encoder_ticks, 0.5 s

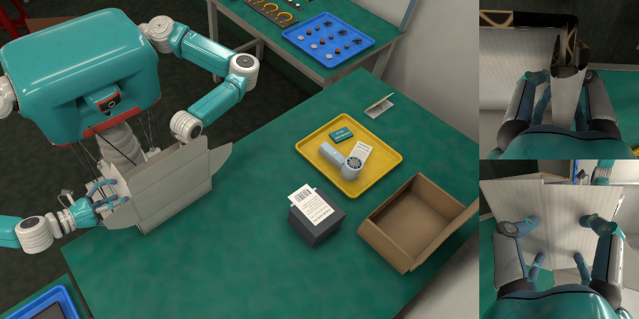R joints 50 56 -38 100 134 -55 -21, 476 -115 110, -5 97 -26, 70 21 68, 79, tips 0 -47 123, 47 0 123, 0 46 123, -46 0 123. L joints 81 45 -65 105 84 -93 34, 457 131 14, 1 0 -100, -76 65 -1, 21, tips 0 16 122, 13 0 121, 0 -18 120, -15 0 121. Torso joints 265. Base. Camera 1050 -123 941, -47 35 -81, 59 81 0
2622,2688,1621,3182,3572,1426,1809,79,0,-47,123,47,0,123,0,46,123,-46,0,123,2972,2557,1306,3237,3005,989,2440,21,0,16,122,13,0,121,0,-18,120,-15,0,121,265,0,0,2048

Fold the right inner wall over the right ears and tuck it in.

2708,2715,1555,3202,3497,1421,1907,80,0,-47,123,47,0,123,0,47,123,-46,0,123,2962,2553,1298,3233,2998,998,2436,19,0,14,122,13,0,120,0,-18,120,-13,0,120,264,0,0,2048
